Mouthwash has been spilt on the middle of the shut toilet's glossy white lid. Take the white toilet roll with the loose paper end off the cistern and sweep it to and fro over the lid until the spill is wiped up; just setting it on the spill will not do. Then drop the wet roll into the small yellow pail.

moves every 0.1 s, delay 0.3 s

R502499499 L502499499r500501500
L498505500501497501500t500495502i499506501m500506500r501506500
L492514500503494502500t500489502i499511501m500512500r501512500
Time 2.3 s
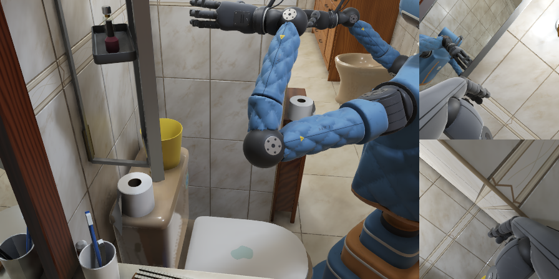C533 R580603595428506431431504572096t517487622i529606624m506607625r482607621e691649602 L504567503457515589590512542096t517513622i529394623m506393625r482393621e532620420

R501498500 L486526501503490502500i499512501m500512500r501512500
L482537501503486503500t500489500i499512500m500512500r501512500
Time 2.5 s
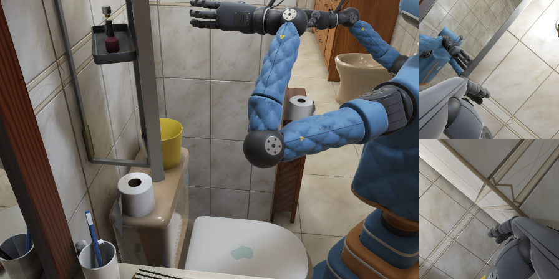C533 R580603595428506431431504572096t517487622i529606624m506607625r482607621e691649602 L504568503455514588589512544096t517512622i529396624m506394625r482395621e532620419

L481544500502485503500t500490500i499512500m500512500r501512500e503511498
L482546499501484502500t500490500i499511500m500512500r501511500e500515504
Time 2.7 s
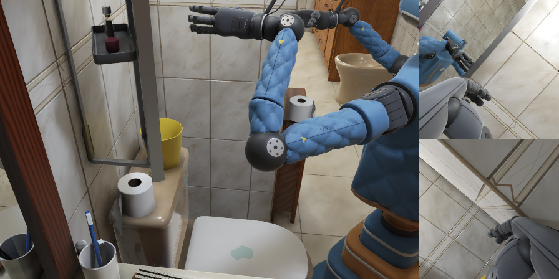C533 R580603595428506431431504572096t517487622i529606624m506607625r482607621e691649602 L501572503451512586587512548086t517505624i528403625m506402625r483402621e533621418

L484546497501484500500t500490500i500504500m500505500r500505500e497523513
L484547497500484498500t500497500i500503500m500504500r500504500e496529518
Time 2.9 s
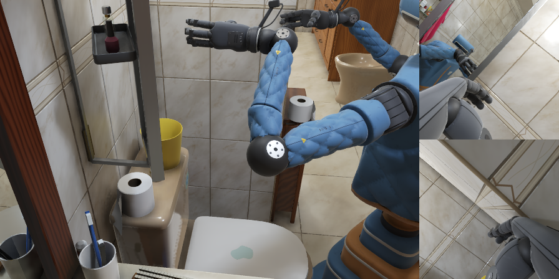C533 R579603595428506431431504572096t517487622i529606624m506607625r482607621e691649602 L495584503439508579579513560069t517497624i527413625m506411625r484411621e534624416

L485548496499483497500t500498500r500502500e497530521
L488547495499483496500t500498500i500502500m500501500
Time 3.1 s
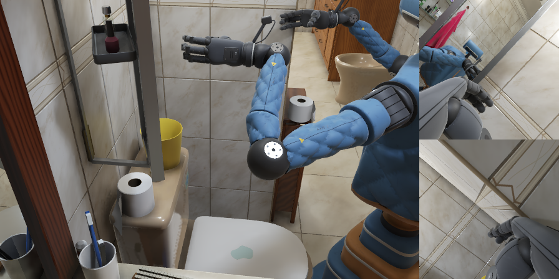C533 R580603595428506431431504572096t517487622i529606624m506607625r482607621e691649602 L491594502430507571571513569057t517491624i527418625m506417625r484417621e534628417

L490546494498484494500t500486498i499508499m500504499e502535524
L491545494498484493500t500500499i500501500m500501500e506543528
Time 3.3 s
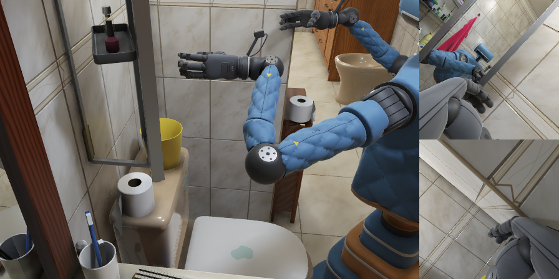C533 R579603595428506431431504572096t517487622i529606624m506607625r482607621e691649602 L487605501421510561562512578055t517490624i527418625m506418625r484418621e533634421

L492543494499484492500t500502500i500498500e511547531
L494541493500484491500e515546532
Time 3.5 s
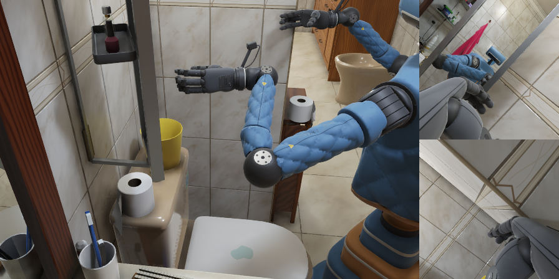C533 R580603595428506431431504572096t517487622i529606624m506607625r482607621e691649602 L484616500415514551552511585049t517486624i526421625m506419624r484419621e533641426

L495538492500484491500m500499500e517541532
L495537492500484491500e517535530
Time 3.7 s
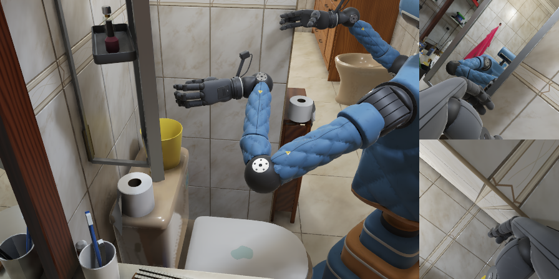C533 R580603595428506431431504572096t517487622i529606624m506607625r482607621e691649602 L481626498410519540542508590049t517486623i526421625m506420624r484419621e536652432

L495535492500485490500e519531531
L496534491500485489500e522529533
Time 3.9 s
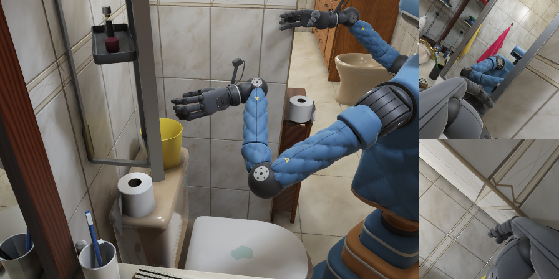C533 R580603595428506431431504572096t517487622i529606624m506607625r482607621e691649602 L480636496408526529531506595052t517488624i527419625m506419625r484419621e540661439

L497533491501485490500e522525534
L497532491501486490500e520520533
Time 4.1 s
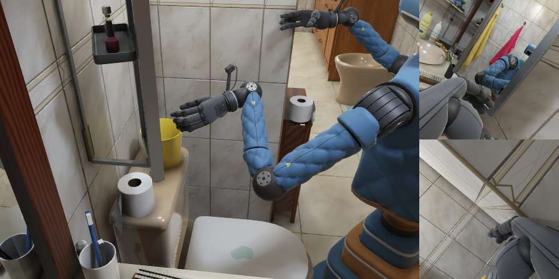C533 R580603595428506431431504572096t517487622i529606624m506607625r482607621e691649602 L478644494407533518520504598052t517488624i527419625m506419625r484419621e544668445

L496530491502486489500e517514532
L495529490502486489500e514508531
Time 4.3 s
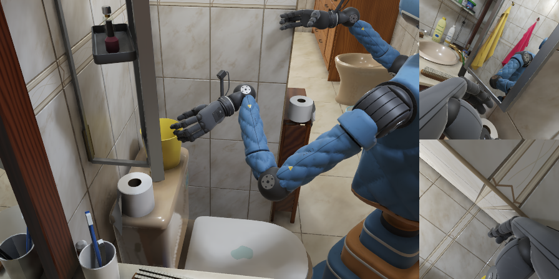C533 R580603595428506431431504572096t517487622i529606624m506607625r482607621e691649602 L477652491409541507509502600052t517488624i527419625m506419625r484419621e549674452

L495528490502486489500e511504529
L495527489502486489500e507500527
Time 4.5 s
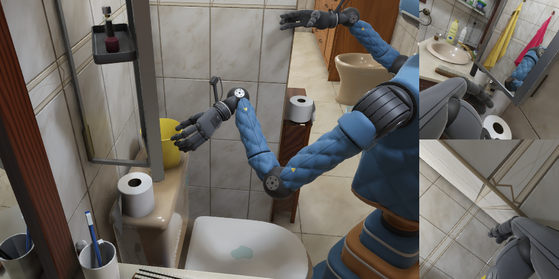C533 R580603595428506431431504572096t517487622i529606624m506607625r482607621e691649602 L476660489413549498498500600052t517488624i527419625m506419625r484419621e553677459

L494526488502487489500e503496526
L493525487503487489500e502493526
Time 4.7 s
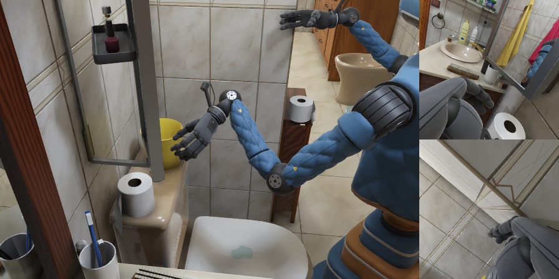C533 R580603595428506431431504572096t517487622i529606624m506607625r482607621e691649602 L475667486418556490488500599052t517488624i527419625m506419625r484419621e555678465

L490524486503487489500e498488528
L485522484503487489500e492482527
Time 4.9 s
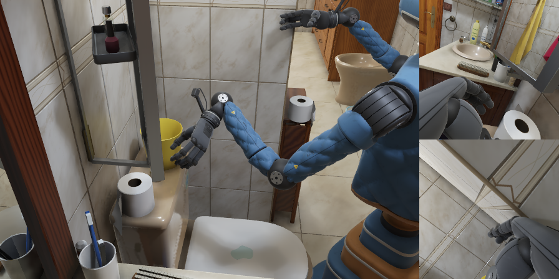C533 R580603595428506431431504572096t517487622i529606624m506607625r482607621e691649602 L474673484424563483477500597052t517488624i527419625m506419625r484419621e556678470

L482517484503490492500e488479521
L482509486502495495500e488480514
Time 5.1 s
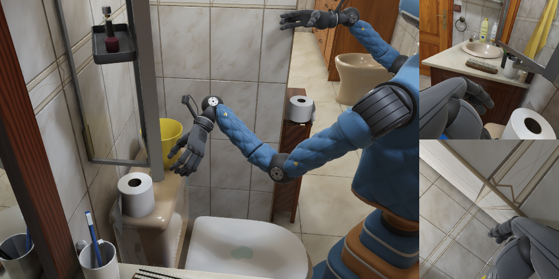C533 R580603595428506431431504572096t517487622i529606624m506607625r482607621e691649602 L472680480432570477467500595052t517488624i527419625m506419625r484419621e556675476

L488502491501498498500e491486508
L496499496
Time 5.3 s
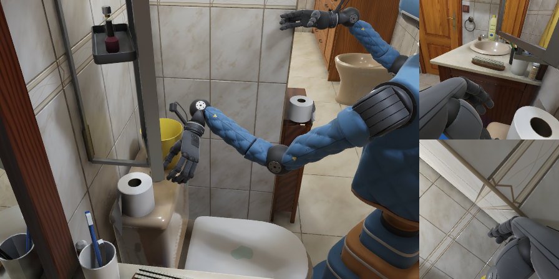C533 R580603596428506431431504572096t517487622i529606624m506607625r482607621e691649602 L467684477439575473460500591052t517488624i527419625m506419625r484419621e554671481

hold
hold
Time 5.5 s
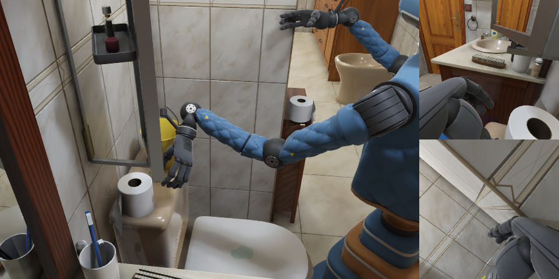C533 R580603595428506431431504572096t517487622i529606624m506607625r482607621e691649602 L464685475442577473458500591052t517488624i527419625m506419625r484419621e552668483

hold
hold
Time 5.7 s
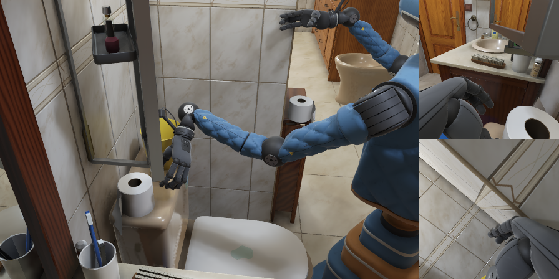C533 R580603595428506431431504572096t517487622i529606624m506607625r482607621e691649602 L464686475442576473458500591052t517488624i527419625m506419625r484419621e552668483

L501497499
L502497499
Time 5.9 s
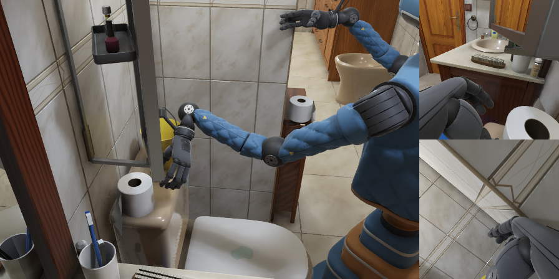C533 R580603595428506431431504572096t517487622i529606624m506607625r482607621e691649602 L464685475441576473458500591052t517488624i527419625m506419625r484419621e552668483

L502497499
hold
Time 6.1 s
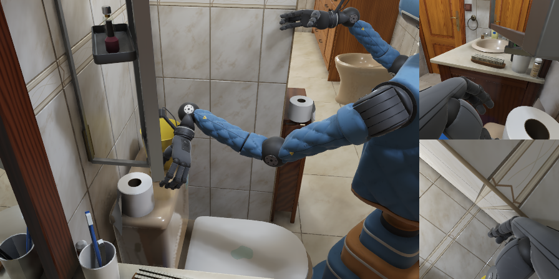C533 R580603595428506431431504572096t517487622i529606624m506607625r482607621e691649602 L464685474441576473458500591052t517488624i527419625m506419625r484419621e552668483

hold
L493498492e494492503
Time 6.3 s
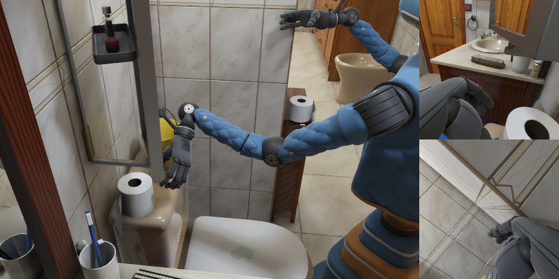C533 R580603595428506431431504572096t517487622i529606624m506607625r482607621e691649602 L464685474441576473458500591052t517488624i527419625m506419625r484419621e552668483

L483498485e489487503
L476498482
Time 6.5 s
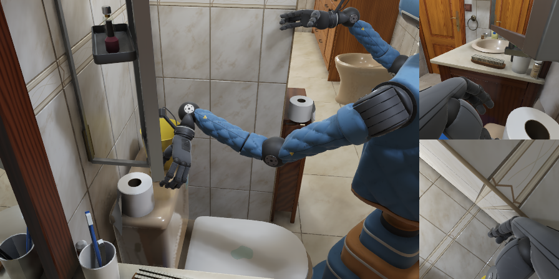C533 R580603595428506431431504572096t517487622i529606624m506607625r482607621e691649602 L464685474441576473458500591052t517488624i527419625m506419625r484419621e552668483

L474500481
L477503484
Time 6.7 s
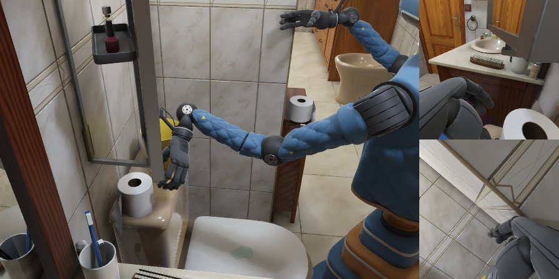C533 R580603595428506431431504572096t517487622i529606624m506607625r482607621e691649602 L460685471441576473458500591052t517488624i527419625m506419625r484419621e550666483

L483508489
L489510494
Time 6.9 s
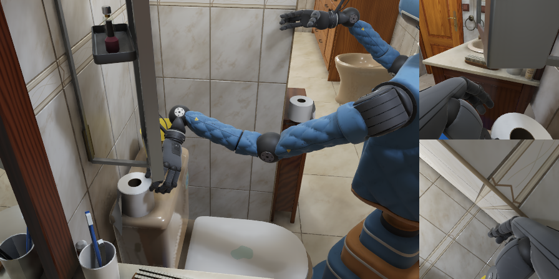C533 R580603595428506431431504572096t517487622i529606624m506607625r482607621e691649602 L454685467442576472458500591052t517488624i527419625m506419625r484419621e545661481

L494510496
L496508497
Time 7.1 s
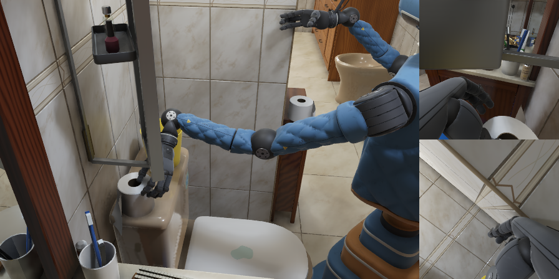C533 R580603595428506431431504572096t517487622i529606624m506607625r482607621e691649602 L450688465442576472458500591052t517488624i527419625m506419625r484419621e542657480

L497506497
L499503498t499500500
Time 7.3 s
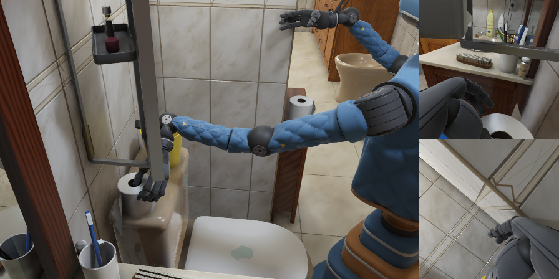C533 R580603595428506431431504572096t517487622i529606624m506607625r482607621e691649602 L448690464441576472458500591052t517488624i527419625m506419625r484419621e540655479

hold
hold
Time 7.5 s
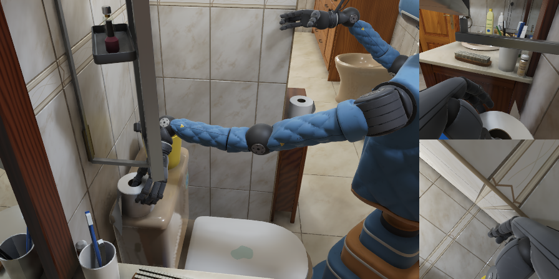C533 R580603595428506431431504572096t517487622i529606624m506607625r482607621e691649602 L447692463441576473458500591052t518488624i527419625m506419625r484419621e539654479

hold
hold
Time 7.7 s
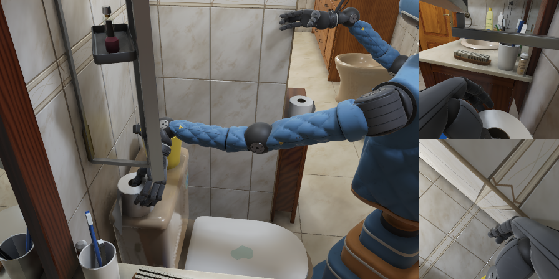C533 R580603595428506431431504572096t517487622i529606624m506607625r482607621e691649602 L446693463441576473458500591052t517488624i527419625m506419625r484419621e538652478

hold
L504498500
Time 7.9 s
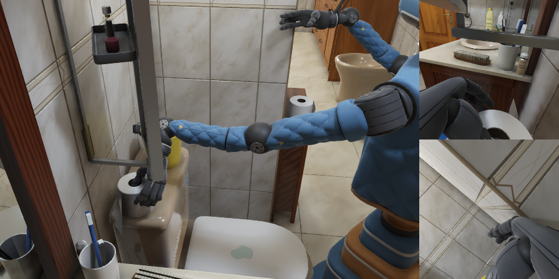C533 R580603595428506431431504572096t517487622i529606624m506607625r482607621e691649602 L446692463441576473458500591052t517488624i527419625m506419625r484419621e538652478

hold
hold
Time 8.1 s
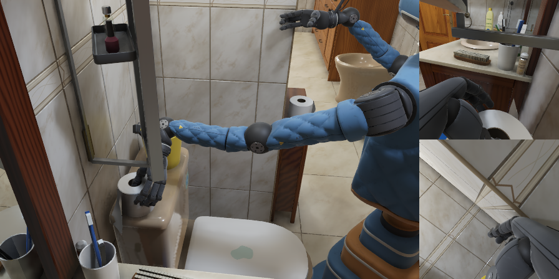C533 R580603595428506431431504572096t517487622i529606624m506607625r482607621e691649602 L446692463441576473458500591052t517488624i527419625m506419625r484419621e538652478

L502497499
hold
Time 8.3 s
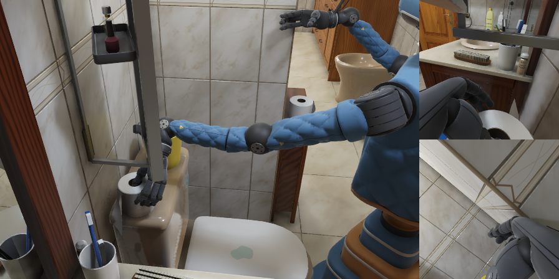C533 R580603595428506431431504572096t517487622i529606624m506607625r482607621e691649602 L447693463441576473458500591052t517488624i527419625m506419625r484419621e539653478

hold
Lt500497500i500503500m500503500r500503500
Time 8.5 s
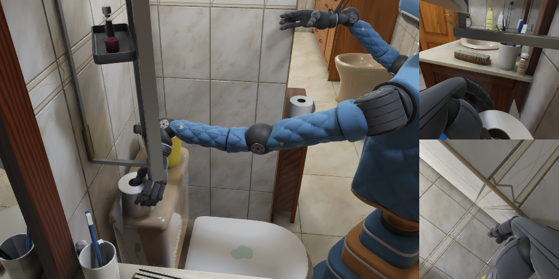C533 R580603595428506431431504572096t517487622i529606624m506607625r482607621e691649602 L447692463441576473458500591052t517488624i527419625m506419625r484419621e539653478

Lt500492500i499508500m500508500r501508500
Lt500488500i499512500m500512500r501512500
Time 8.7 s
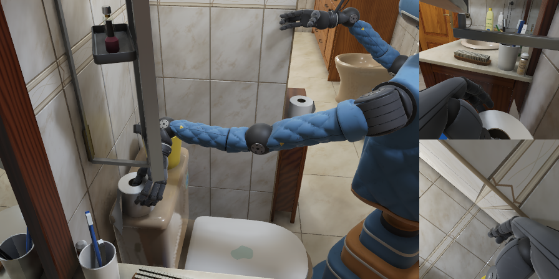C533 R580603595428506431431504572096t517487622i529606624m506607625r482607621e691649602 L447692463441576473458500591052t517488624i527419625m506419625r484419621e539653478

Lt500489500i499512500m500512500r501512500
Lt500504500i499512500m500512500r501512500
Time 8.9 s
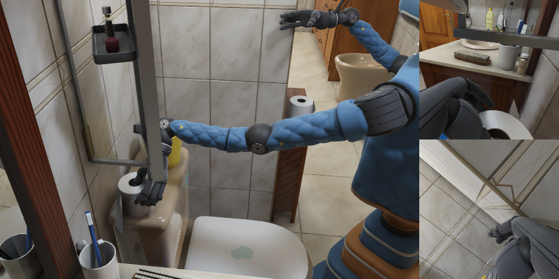C533 R580603595428506431431504572096t517487622i529606624m506607625r482607621e691649602 L447692463441576473458500591046t517485624i526422625m506422625r485422621e539653478

Lt501496499i500502499m500501499r500505500
Lt502480495i500506498m500503498
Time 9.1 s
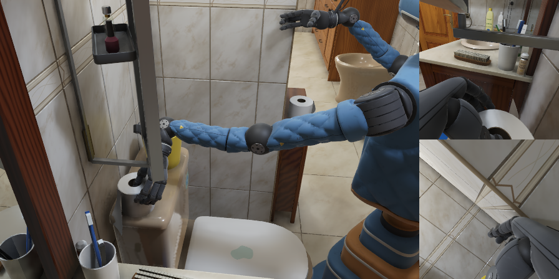C533 R580603595428506431431504572096t517487622i529606624m506607625r482607621e691649602 L447692463441576473458500591031t517478624i526431625m506429625r485430621e539653478

Lt504464489i499510496m500504497
L502496500t504466488i499515495m500508497r500502499
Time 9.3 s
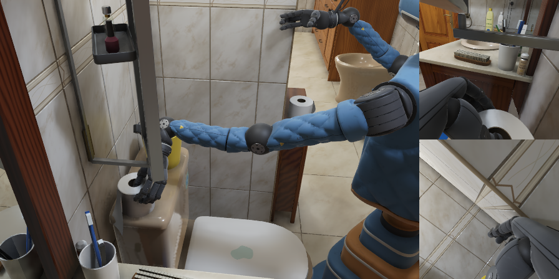C533 R580603595428506431431504572096t517487622i529606624m506607625r482607621e691649602 L447692463441576473458500591031t516482624i525435625m506433625r486436621e539653478

L504490501t504468488i498520494m500513496r501508497
L506482502i498521493m500514495
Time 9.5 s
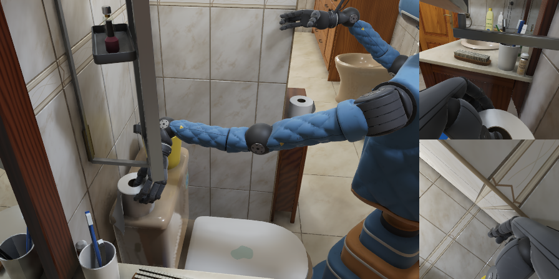C533 R580603595428506431431504572096t517487622i529606624m506607625r482607621e691649602 L447692463442576473458500591026t517474623i525433624m506430625r486434621e539653478

L509479505t504469488
L513479508m500512496
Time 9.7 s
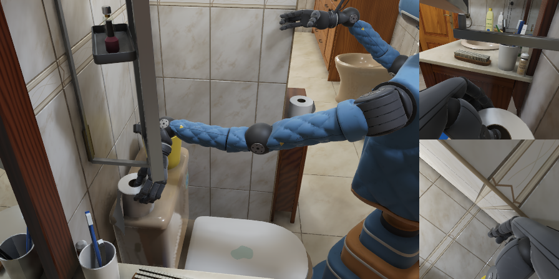C533 R579603595428506431431504572096t517487622i529606624m506607625r482607621e691649602 L447691463441576473458500591024t517472623i525433624m506431625r486435621e539654479

L517481511
L521484513
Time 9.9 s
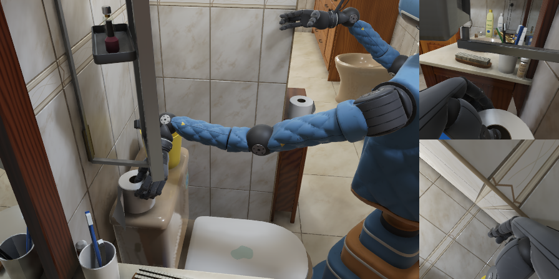C533 R579603595428506431431504572096t517487622i529606624m506607625r482607621e691649602 L448687465442576473458500591022t517473623i525435624m506433624r486437620e541656480

L529485514
L537486514e527521517
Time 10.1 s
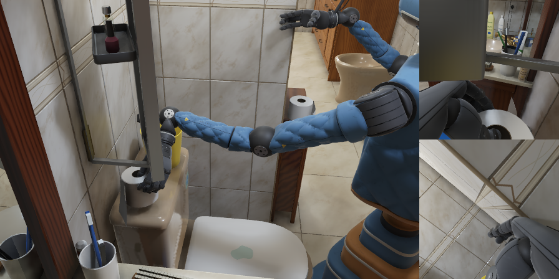C533 R580603595428506431431504572096t517487622i529606624m506607625r482607621e691649602 L452683467441576473458500591021t517473623i525436624m506434624r486438620e543658481

L544488513500502500500e533524518
R502499500 L549491512500503500500
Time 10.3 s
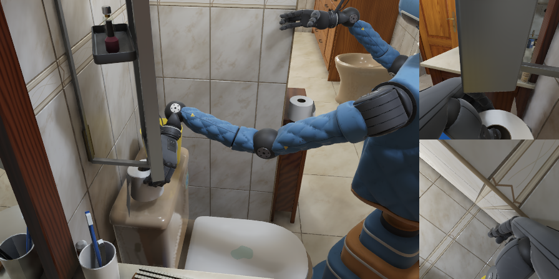C533 R579603595428506431431504572096t517487622i529606624m506607625r482607621e691649602 L458680470441576473458500591021t517473623i525436624m506434624r486438620e547663483

L550497511499506500500
L548506511499509500500
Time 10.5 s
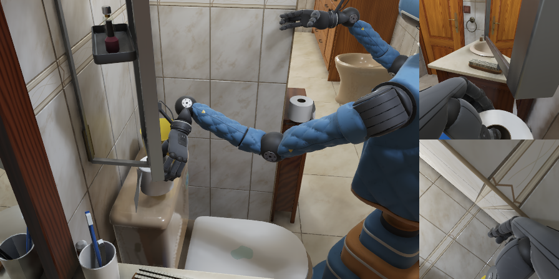C533 R580603595428506431431504572096t517487622i529606624m506607625r482607621e691649602 L467677474441576474460500591020t517473623i525436624m506434624r486438620e555668487

L545516511500512500500
L540525511500515500500e544530483
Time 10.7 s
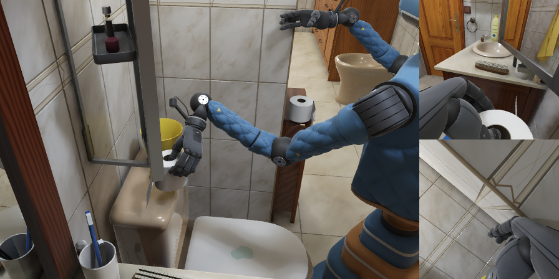C533 R580603595428506431431504572096t517487622i529606624m506607625r482607621e691649602 L478677476440576477464500593020t517473623i525436624m506434624r486438620e564675488

L532532510500516500500e537528471
L525536510500517500500e531523465
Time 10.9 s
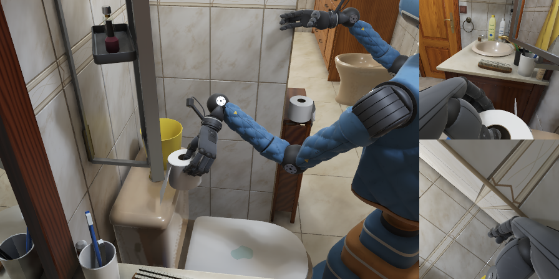C533 R580603596428506431431504572096t517487622i529606624m506607625r482607621e691649602 L488680479438576483473500596020t517473623i525436624m506434624r486438620e574682486

L520539510500517499500e527518463
L516541510500517499500e526514466
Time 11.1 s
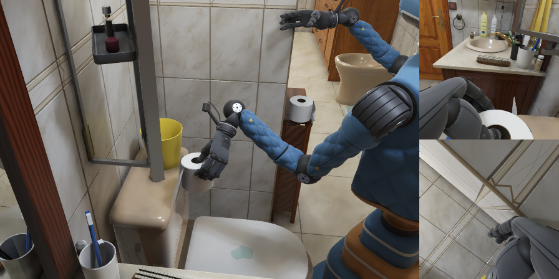C533 R580603596428506431431504572096t517487622i529606624m506607625r482607621e691649602 L495687482436576490485500599020t517473623i525436624m506434624r486438620e583689480

L513543510500517500500e524511468
L511544510500517500500e513508461
